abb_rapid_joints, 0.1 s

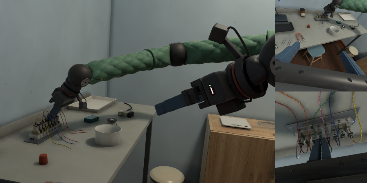R joints 81 17 -95 65 -126 62 -115, 1066 -26 71, 56 -6 -83, 9 100 -1, 5. L joints -5 48 22 137 -102 68 -6, 591 381 263, 67 -57 -48, -62 -78 8, 110. Torso joints 767. Camera 618 873 366, 12 -98 -18, -99 -14 7
T_ROB_R: MoveAbsJ [81.3,16.9,-95.0,65.2,-126.1,62.0,-115.2], vmax, fine, tool0;
T_ROB_R: g_MoveTo 4.5;
T_ROB_L: MoveAbsJ [-5.4,47.7,22.1,136.7,-102.0,67.6,-6.3], vmax, fine, tool0;
T_ROB_L: g_MoveTo 110.0;
Set_torso [767.0];

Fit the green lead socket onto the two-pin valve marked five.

T_ROB_R: MoveAbsJ [81.0,16.6,-95.1,64.7,-125.9,61.6,-115.4], vmax, fine, tool0;
T_ROB_R: g_MoveTo 0.0;
